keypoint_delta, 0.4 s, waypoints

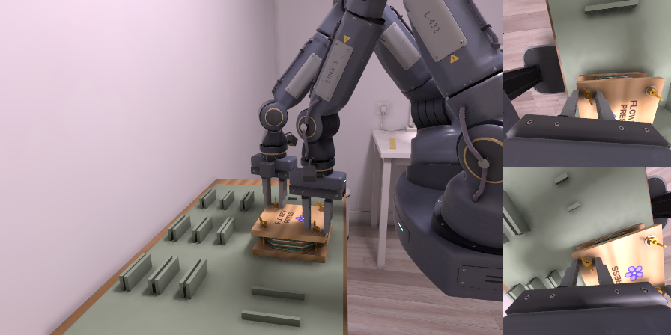R 45 343 855, 0 100 0, 85 0 -53, 32. L 127 344 707, 0 100 0, -90 0 43, 32. Base. Camera 1252, -1 28 96, 100 5 0

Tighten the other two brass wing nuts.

R500486500476500516524500486 L500486499474500513524500488
